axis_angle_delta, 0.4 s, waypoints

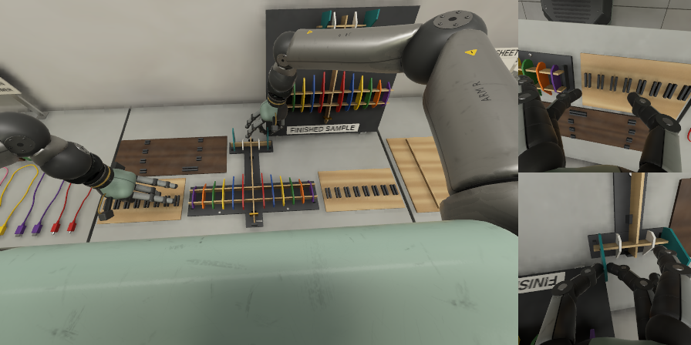R 587 -65 86, -1 13 -99, 1 99 13, 2, tips 0 -11 145, 23 77 145, 0 10 147, -23 78 145. L 337 338 109, 0 -14 -99, 0 99 -14, 69, tips 0 44 145, 23 -101 131, 0 -42 147, -23 -102 129. Base. Camera 118 -2 682, 44 -3 -90, -6 -100 0

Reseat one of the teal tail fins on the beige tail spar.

right position: -0.5 -0.6 2.0; gripper: 3.2; thumb: 0.0 -1.7 0.0; index: 0.0 1.7 -1.0; middle: 0.0 1.5 0.0; ring: 0.0 1.8 -1.0
left position: 0.0 0.0 0.0; gripper: 7.0; thumb: 0.0 0.0 0.0; index: 0.0 -0.2 -0.2; middle: 0.0 0.0 0.0; ring: 0.0 0.1 0.1
base: 0.0 0.0 0.0
